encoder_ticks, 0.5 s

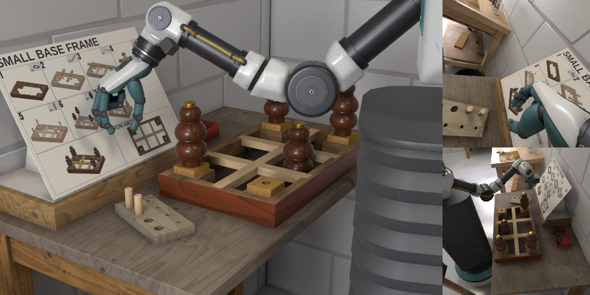R joints 41 -8 78 9 -85 -25, 622 -116 173, 0 0 -100, 87 50 0, 31, tips 15 24 124, 23 69 126, 6 70 125, -10 40 66, -22 39 60. Torso joints 404. Base. Camera 127 1025 566, 23 -91 -34, -97 -24 -1
2513,1953,2939,2152,1078,1767,31,15,24,124,23,69,126,6,70,125,-10,40,66,-22,39,60,404,0,0,2048

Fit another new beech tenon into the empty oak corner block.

2508,1943,2951,2138,1073,1768,31,15,24,124,23,69,126,6,70,125,-10,40,65,-21,39,60,404,-18,25,2048
